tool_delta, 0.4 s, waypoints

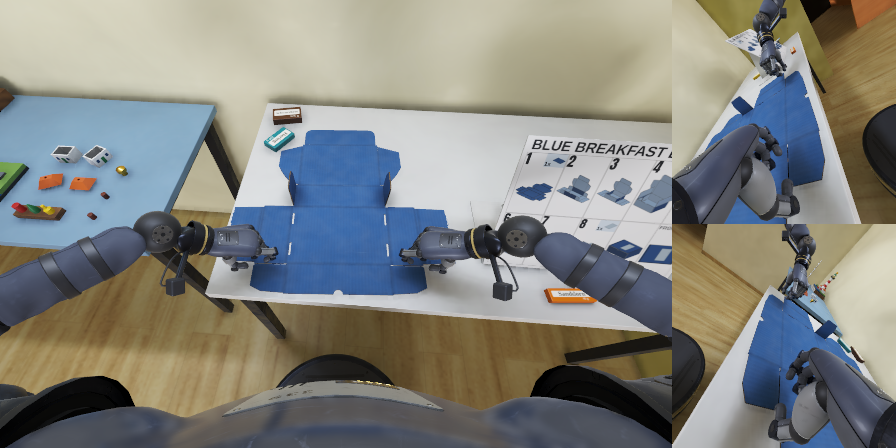R 193 611 264, -13 99 4, -95 -14 27, 22, tips 16 21 107, 17 72 107, 6 43 74, -10 40 66, -21 39 60. L -181 610 269, 14 99 3, -96 14 -24, 21, tips 16 -21 106, 17 -72 108, 6 -43 74, -10 -40 66, -22 -39 60. Base. Head -1 58. Camera 636, 0 85 53, 100 0 0

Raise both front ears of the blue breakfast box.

R509494528500501500500t500500500i500500500m500500500r500499500l501500499 L509506528500500500499t500501500i500500500m500500500r500500500l501500499 B500500499
